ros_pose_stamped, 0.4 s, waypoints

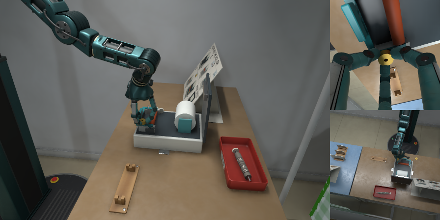R 538 -15 887, 8 -9 -99, 71 -69 12, 20, tips 0 -18 152, 17 10 152, -15 9 152. Base. Camera 712 -728 1353, -11 86 -50, 99 14 2
pose: {position: {x: 0.5377, y: -0.0152, z: 0.8869}, orientation: {x: 0.919, y: 0.390, z: 0.018, w: 0.055}}
gripper: {position: 0.0197}
thumb: {thumb_x: 0.0000, thumb_y: -0.0179, thumb_z: 0.1517}
index: {index_x: 0.0165, index_y: 0.0095, index_z: 0.1519}
middle: {middle_x: -0.0151, middle_y: 0.0087, middle_z: 0.1519}
base: {forward: 0.0000, left: 0.0000, turn_left: 0.000}

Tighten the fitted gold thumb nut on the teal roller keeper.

pose: {position: {x: 0.5382, y: -0.0144, z: 0.8877}, orientation: {x: 0.996, y: -0.079, z: -0.003, w: 0.044}}
gripper: {position: 0.0052}
thumb: {thumb_x: 0.0000, thumb_y: -0.0094, thumb_z: 0.1481}
index: {index_x: 0.0062, index_y: 0.0024, index_z: 0.1465}
middle: {middle_x: -0.0049, middle_y: 0.0016, middle_z: 0.1459}
